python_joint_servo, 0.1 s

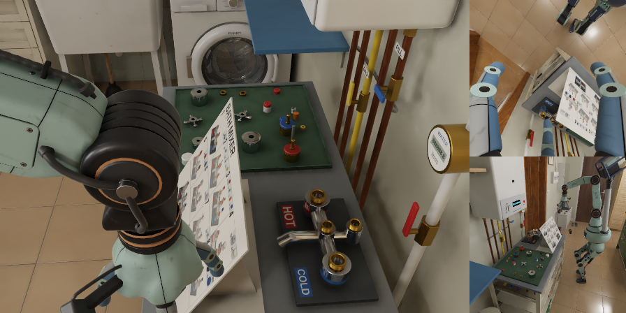R joints 13 -1 107 2 66 -104, 376 -85 345, 0 0 -100, 0 100 0, 142, tips 0 -82 147, 71 41 147, -71 41 147. Torso joints 269. Base. Camera 376 -364 827, 21 72 -66, 96 -29 0
arm.servo_j([0.232, -0.023, 1.869, 0.037, 1.156, -1.815])
arm.gripper.move(0.142)
arm.move_thumb(0.000, -0.082, 0.147)
arm.move_index(0.071, 0.041, 0.147)
arm.move_middle(-0.071, 0.041, 0.147)
torso.move(0.269)
base.move(0.000, 0.000, 0.000)

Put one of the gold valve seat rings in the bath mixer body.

arm.servo_j([0.232, -0.023, 1.869, 0.036, 1.156, -1.815])
base.move(-0.005, 0.025, -0.045)
